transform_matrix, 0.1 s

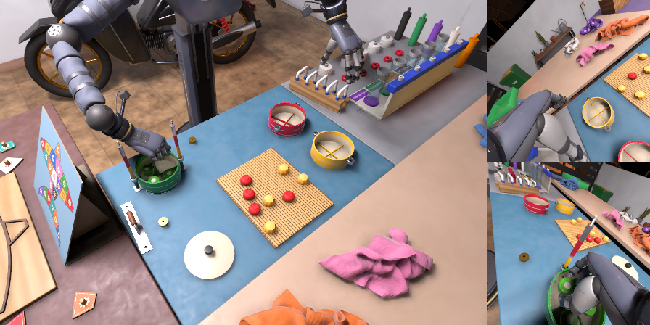R 449 -424 88, -18 19 -97, 72 69 0, 18, tips 15 24 124, 15 68 125, 7 44 66, -10 42 59, -22 40 53. L 630 126 293, 0 0 -100, -100 0 0, 96, tips 15 12 123, 21 -106 124, 4 -106 125, -13 -107 122, -28 -104 102. Base. Camera 1145 -573 818, -53 37 -76, 56 83 1
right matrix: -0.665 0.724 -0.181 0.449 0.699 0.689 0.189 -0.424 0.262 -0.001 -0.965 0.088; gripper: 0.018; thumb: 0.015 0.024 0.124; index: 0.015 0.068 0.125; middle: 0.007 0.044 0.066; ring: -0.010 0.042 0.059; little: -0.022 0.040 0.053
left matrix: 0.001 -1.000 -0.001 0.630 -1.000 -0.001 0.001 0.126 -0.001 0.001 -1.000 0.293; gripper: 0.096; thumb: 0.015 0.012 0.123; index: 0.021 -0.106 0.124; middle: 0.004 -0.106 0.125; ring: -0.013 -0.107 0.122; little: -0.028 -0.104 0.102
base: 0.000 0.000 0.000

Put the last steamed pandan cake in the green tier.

right matrix: -0.664 0.726 -0.181 0.449 0.701 0.688 0.187 -0.425 0.260 -0.003 -0.966 0.052; gripper: 0.003; thumb: 0.015 0.028 0.123; index: 0.016 0.064 0.124; middle: 0.007 0.045 0.066; little: -0.021 0.040 0.053
left matrix: 0.001 -1.000 0.001 0.630 -1.000 -0.001 0.001 0.127 -0.001 -0.001 -1.000 0.293
